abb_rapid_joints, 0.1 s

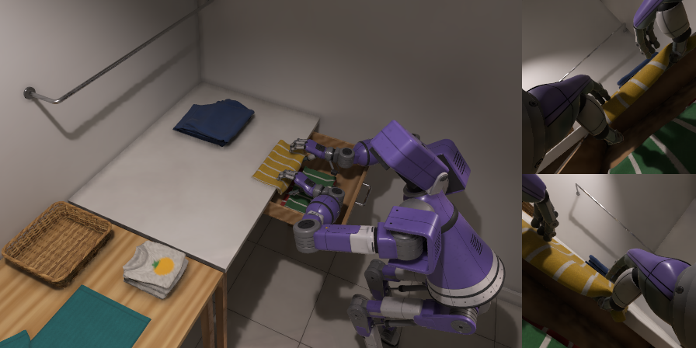R joints 79 59 -61 113 -25 -38 85, 647 -197 830, 76 8 -64, 62 21 76, 43, tips 15 19 124, 21 76 125, 4 79 125, -12 77 122. L joints 106 16 -103 105 -20 -94 96, 603 -35 802, 76 8 -64, -65 7 -76, 72, tips 15 -4 125, 21 -91 125, 4 -91 125, -13 -91 122. Torso joints 266. Base. Camera 122 1119 2032, 34 -64 -69, -86 -51 5
T_ROB_R: MoveAbsJ [78.9,58.9,-61.4,112.8,-25.3,-37.9,85.3], vmax, fine, tool0;
T_ROB_R: g_MoveTo 43.3;
T_ROB_R: Set_thumb [15.5,19.2,124.3];
T_ROB_R: Set_index [20.9,76.2,125.4];
T_ROB_R: Set_middle [4.2,78.8,125.2];
T_ROB_R: Set_ring [-12.2,77.0,121.8];
T_ROB_L: MoveAbsJ [105.7,16.4,-102.7,105.5,-20.1,-94.1,95.9], vmax, fine, tool0;
T_ROB_L: g_MoveTo 72.2;
T_ROB_L: Set_thumb [15.0,-3.6,124.8];
T_ROB_L: Set_index [21.2,-90.8,125.3];
T_ROB_L: Set_middle [4.1,-90.8,125.2];
T_ROB_L: Set_ring [-12.6,-90.6,121.6];
Set_torso [265.9];
Set_base [0.0,0.0,0.0];

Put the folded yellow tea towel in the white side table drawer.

T_ROB_R: MoveAbsJ [79.0,59.2,-61.4,113.4,-24.8,-38.2,85.0], vmax, fine, tool0;
T_ROB_R: g_MoveTo 38.9;
T_ROB_R: Set_thumb [15.0,19.2,124.1];
T_ROB_R: Set_index [20.9,73.3,125.3];
T_ROB_R: Set_middle [4.2,74.1,125.1];
T_ROB_R: Set_ring [-12.2,74.7,121.8];
T_ROB_L: Set_thumb [15.1,-3.2,124.8];
T_ROB_L: Set_middle [4.1,-90.1,125.2];
T_ROB_L: Set_ring [-12.6,-90.8,121.6];
Set_base [0.1,0.0,0.0];
